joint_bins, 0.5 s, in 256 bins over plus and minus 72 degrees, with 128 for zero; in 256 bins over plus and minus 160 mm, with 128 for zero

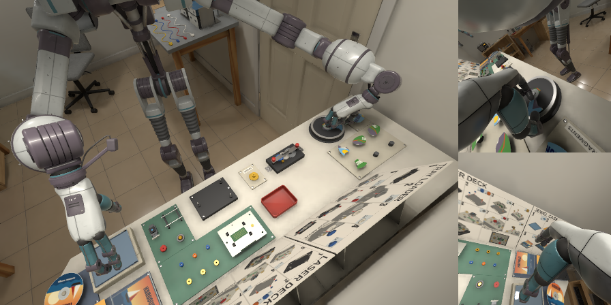R joints 58 20 -37 92 25 -93 35, 798 -92 292, 0 0 -100, 100 0 0, 119, tips 21 -14 152, 30 130 154, 6 130 155. L joints 19 57 2 55 88 -105 -119, 429 733 25, -1 -4 -100, 2 100 -4, 18, tips 24 -31 133, 26 -83 136, 8 -55 84. Torso joints 569. Base. Camera 1064 196 849, -61 5 -79, 21 97 -11

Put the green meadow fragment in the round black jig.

128 128 128 128 128 128 128 255 128 128 128 128 128 128 128 128 128 128 128 128 128 128 128 128 50 128 129 128 127 124 128 128 128 134 128 128 128 128
